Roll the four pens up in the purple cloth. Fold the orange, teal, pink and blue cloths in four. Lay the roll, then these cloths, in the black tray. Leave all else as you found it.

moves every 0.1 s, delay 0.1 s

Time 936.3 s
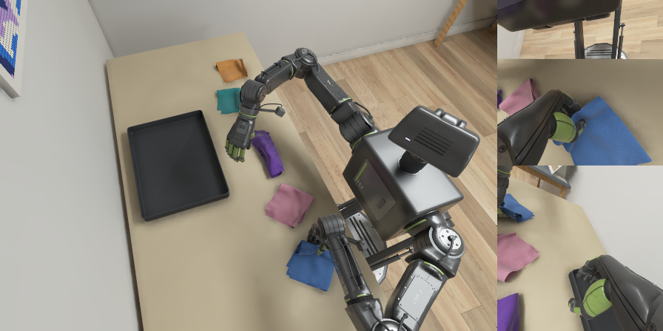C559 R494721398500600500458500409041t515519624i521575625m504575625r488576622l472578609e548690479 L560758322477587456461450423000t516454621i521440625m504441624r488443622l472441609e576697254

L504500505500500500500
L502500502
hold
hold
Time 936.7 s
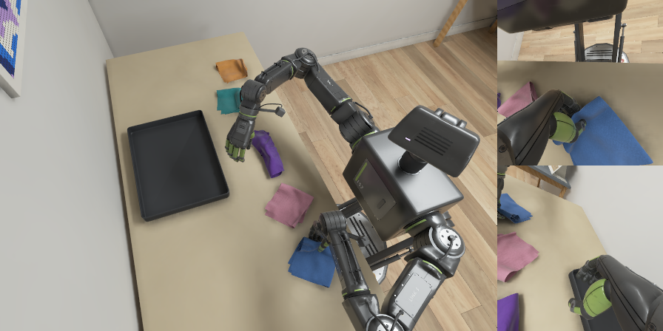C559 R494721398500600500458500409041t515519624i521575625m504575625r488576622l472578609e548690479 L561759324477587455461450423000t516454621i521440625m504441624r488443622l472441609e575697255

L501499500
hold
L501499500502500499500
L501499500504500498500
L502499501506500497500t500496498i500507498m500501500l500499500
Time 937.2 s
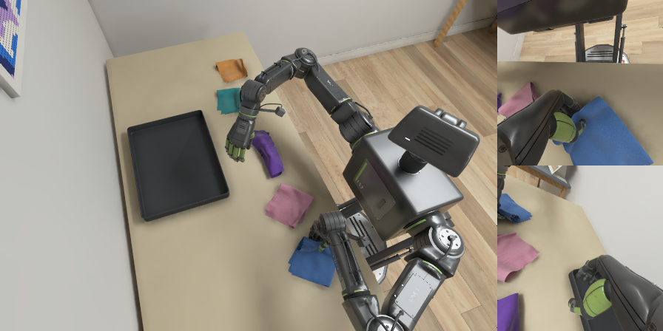C559 R494721398500600500458500409041t515519624i521575625m504575625r488576622l472578609e548690479 L562759324478588457460452422000t516454621i521440625m504441624r488443622l472441609e575698255

L502499501508501497500t499508502i500501500m500497501r500495500l500495500
L502500502509500496500t499515504i500497501m500496502r500493500l500493500
L502500502509500496500t499518504i500493501m500493502r500491500l500492500
L502500502508500496500t500515502i500491501m500493501r500492500l500492500e508505493
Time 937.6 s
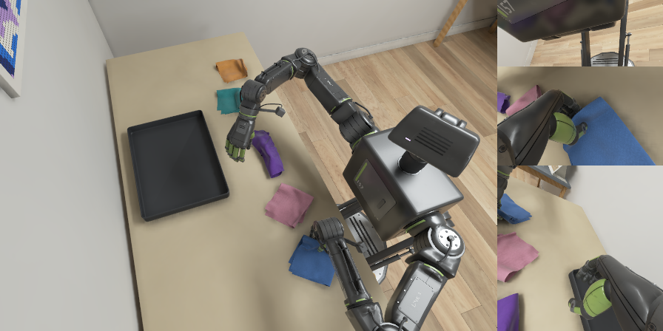C559 R494721398500600500458500409041t515519624i521575625m504575625r488576622l472578609e548690479 L562759325484593468458464417010t515464624i521439625m504438625r488438622l472436609e579701252

L502500502508500496500t500507500i500495500m500496500r500496500l500496500
L502500502509500496500t500507500i500493500m500494500r500493500l500493500
L502500501509500496500t500503500i500497500m500497500r500497500l500496500
L503499502508500496500t500508500i500492500m500492500r500492500l500492500
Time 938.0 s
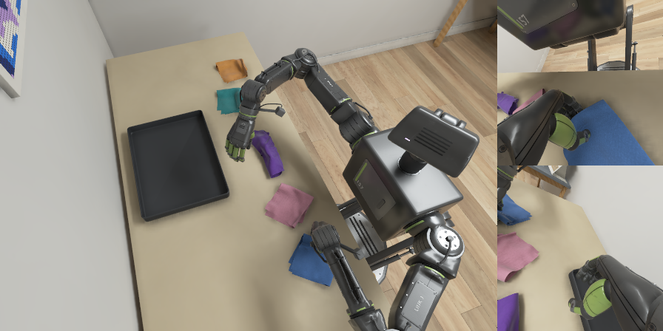C559 R494721399500600500458500409041t515519624i521575625m504575625r488576622l472578609e548690479 L563759327490597480455478413030t515476625i521430625m504430626r488430622l472428609e582704249

L503498503508500496500t500504500i500496500m500496500r500497500l500496500
L503495504506499497500t500507500i500493500m500493500r500493500l500493500
L503493504505498498500t500504500i500497500m500496500r500496500l500496500
L502490504504497498500t500505500i500496500m500496500r500496500l500496500
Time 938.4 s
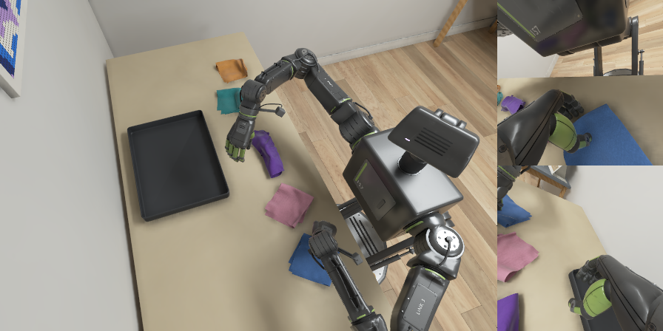C559 R494721398500600500458500409041t515519624i521575625m504575625r488576622l472578609e548690479 L564758329496600491456490411045t515483625i521423626m504423626r487422622l472420610e585708246

L501488503503497498500
L498484503503495499500
L495482502504492499500
L494482501504491500500
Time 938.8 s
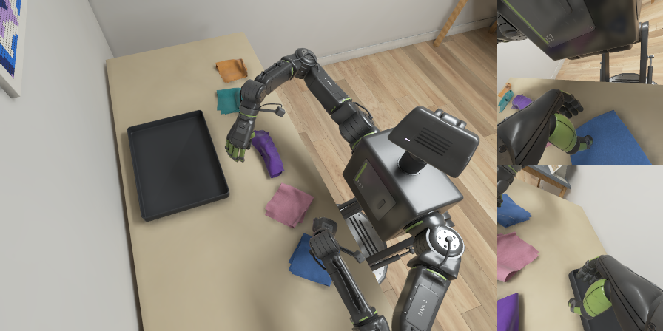C559 R494721398500600500458500409041t515519624i521575625m504575625r488576622l472578609e548690479 L564753331498600495461495408050t515486625i521421626m504421626r487421622l472418610e586707246

L493483500503490500500
L493484499501490499500
L492484498501491499500e504490497
L492485498501491500500e504489498
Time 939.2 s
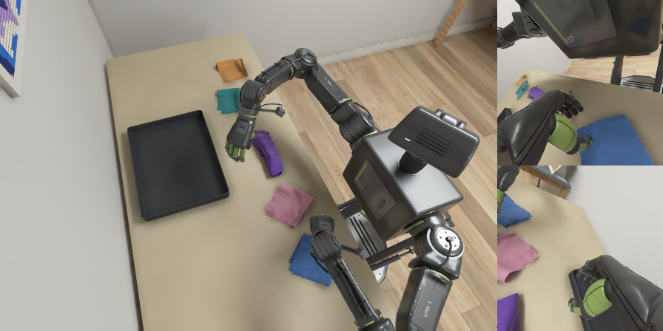C559 R494721398500600500458500409041t515519624i521575625m504575625r488576622l472578609e548690479 L560746331500600498475498403050t515486625i521421626m504421626r487421622l472418610e588704245

L491486498501490500500
L491486497501490500500
L491486497501491500500
L493488497500493500500
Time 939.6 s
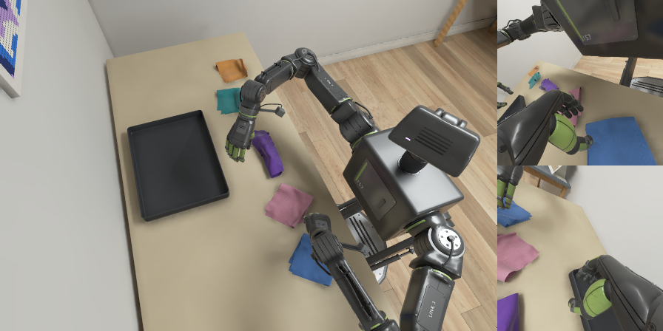C559 R494721398500600500458500409041t515519624i521575625m504575625r488576622l472578609e548690479 L556739331500600500490500401050t515486625i521421626m504421626r487421622l472418610e589701244

L496491498500495500500
L498495499500497500500
hold
hold
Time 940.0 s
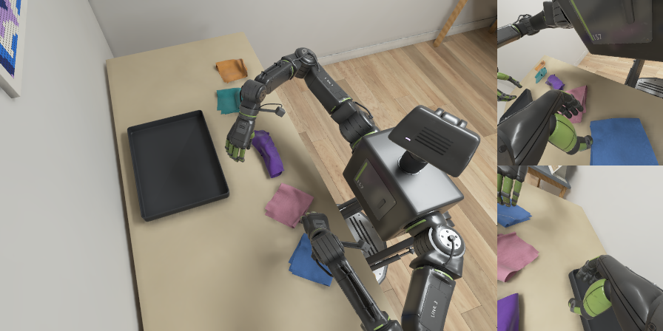C559 R494721398500600500458500409041t515519624i521575625m504575625r488576622l472578609e548690479 L554737330500600500496500400050t515486625i521421626m504421626r487421622l472418610e590699244

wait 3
B500495500
B500487500
B500476500
B500467500
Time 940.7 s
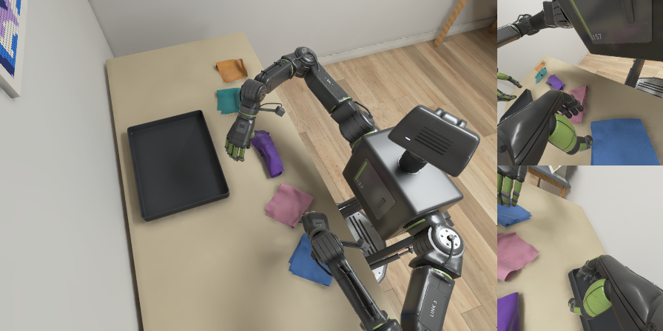C559 R493721400499600500458500409041t515519624i521575625m504575625r488576622l472578609e547690481 L554737331500600500496500400050t515486625i521421626m504421626r487421622l472418610e589699246

B500459500
B500452500
B500446500
B500442500
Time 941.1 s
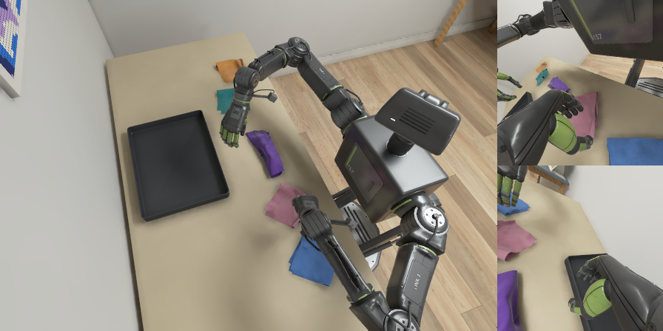C559 R487721416500600500458500409041t515519624i521575625m504575625r488576622l472578609e541690497 L547737348500600500496500400050t515486625i521421626m504421626r487421622l472418610e583699262

B500440500
B500438500
B500437500
B500438500
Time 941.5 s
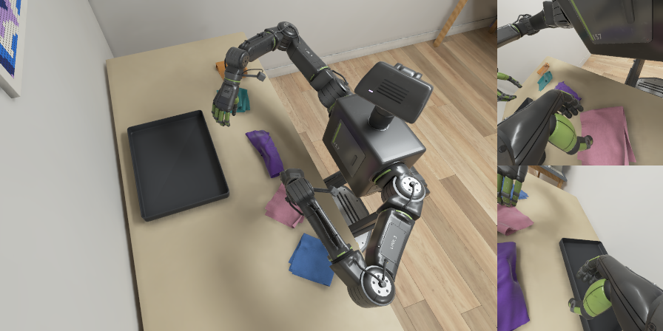C559 R477721444500600500458500409041t515519624i521575625m504575625r488576622l472578609e530690528 L537737376500600500496500400050t515486625i521421626m504421626r487421622l472418610e572699293

B500442500
B500447500
B500452500
B500459501
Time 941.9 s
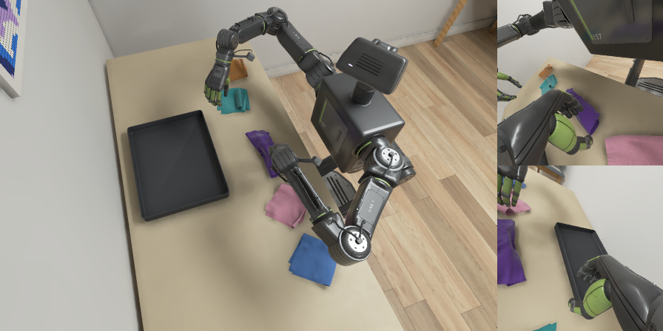C559 R468721468500600500458500409041t515519624i521575625m504575625r488576622l472578609e522690551 L529737400500600500496500400050t515486625i521421626m504421626r487421622l472418610e564699315

B500467501
B500476500
B500486499
hold
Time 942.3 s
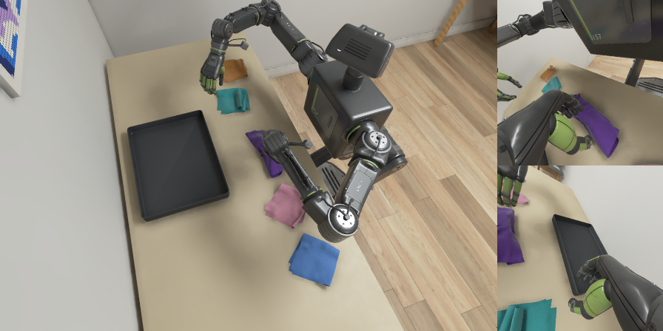C559 R464721481500600500458500409041t515519624i521575625m504575625r488576622l472578609e518690561 L524737412500600500496500400050t515486625i521421626m504421626r487421622l472418610e560699326

hold
hold
hold
L500499502
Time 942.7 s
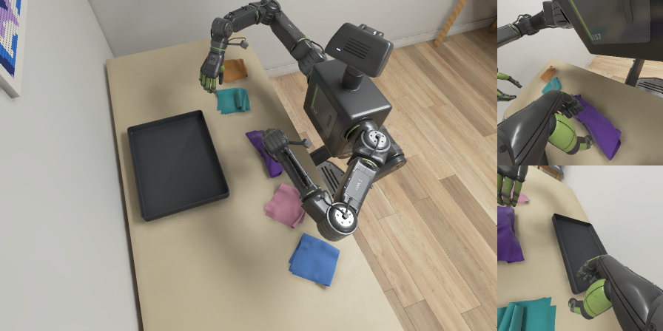C559 R464721480499600500458500409041t515519624i521575625m504575625r488576622l472578609e518690561 L524737412500600500496500400050t515486625i521421626m504421626r487421622l472418610e560699326

hold
hold
hold
L501499500500496500500t500501500i500499500m500499500r500498500l500499500
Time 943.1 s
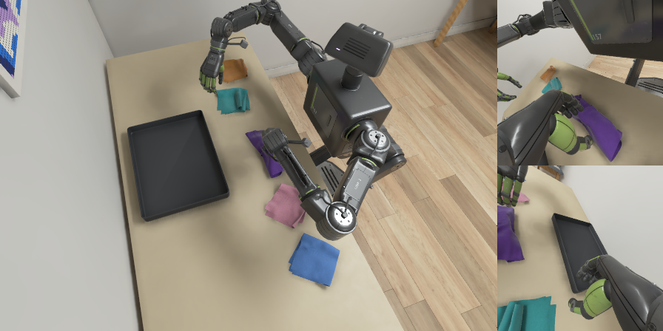C559 R464721481500600500458500409041t515519624i521575625m504575625r488576622l472578609e518690561 L524737412500600500496500400050t515486625i521421626m504421626r487421622l472418610e560699326

L500499501500492500500t500503500i500496500m500496500r500496500l500496500
L499499502500487500500
L499499504501483500500t500505500i500495500m500495500r500495500l501496500
L500500504501482500500
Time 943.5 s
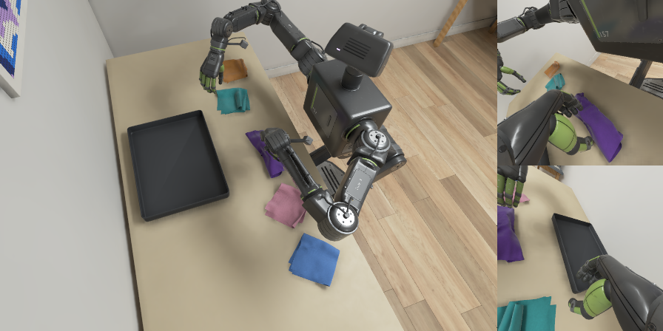C559 R464721481500600500458500409041t515519624i521575625m504575625r488576622l472578609e518690561 L524737413500600500508499400055t515488625i521418626m504418626r487417622l472415610e561698325

L499500503500482500500t500505500i500496500m500496500r500496500l500496499
L499500504500482500500
L499500504500482500500t500504500i500496500m500496500r500496500l500496499e503488500
L499500504500482500500
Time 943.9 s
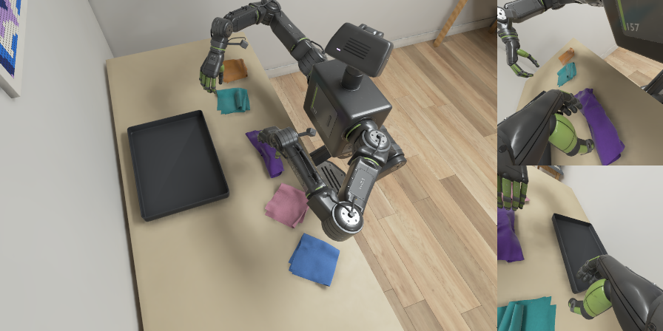C559 R464721481500600500458500409041t515519624i521575625m504575625r488576622l472578609e518690561 L523737415500600500534500406064t515493625i521413626m504414626r487413622l472411609e563695325

L499500504500481501500t500504500i500496500m500496500r500496500l500497499
L499500504500481500500
L499500504501482500500t500504500i500496500m500496500r500496499l500497499
L499501504500482500500
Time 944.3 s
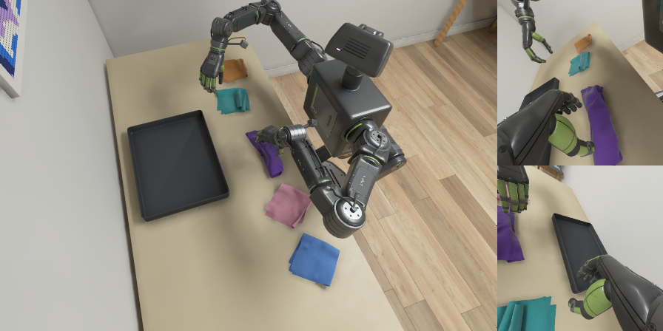C559 R464721481500600500458500409041t515519624i521575625m504575625r488576622l472578609e518690561 L522737417500600500562500421073t515497625i521409626m504409626r487409622l472408608e562689326

L500501504500482500500t500504500i500497500m500496500r500497500l500496498
L499501505500481500500r500498500
L499501505500481500500t501503500i500497500m500497500r500497500l500497499e487488510
L500501505501482499500
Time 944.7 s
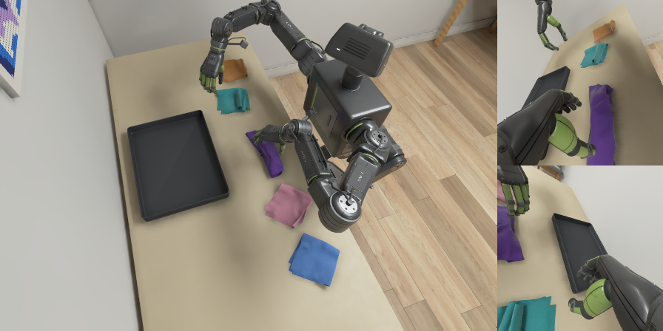C559 R464721481500600500458500409041t515519624i521575625m504575625r488576622l472578609e518690561 L521738419500600500579500439080t514501625i521406626m504405626r487405622l473407608e559687329

L500501505501482500500t500503500i500497500m500497500r500497500l499495498
L499503504500481500500
L499503504500481500500t500503500i500497500m500497500r500497500l500496498
L499503505500482500500
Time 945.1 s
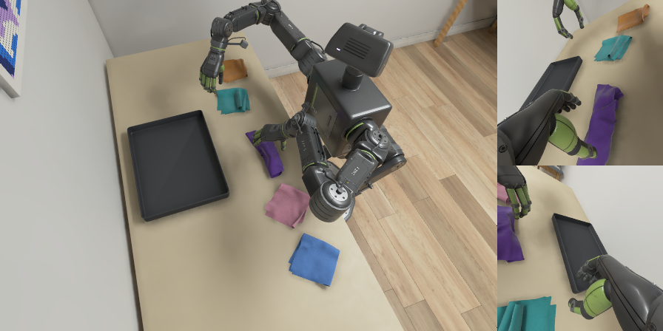C559 R464721481500600500458500409041t515519624i521575625m504575625r488576622l472578609e518690561 L520740421500600500594500466088t515505625i521402626m504402626r487402622l472402606e550682337

L499504505500482500500t500503500i500497500m500497500r500497500l500497499
L499505505500481500500
L500505505500481500500t500502500i500498500m500497500r500497500l499498499e480493525
L500505505500482500500e482493525
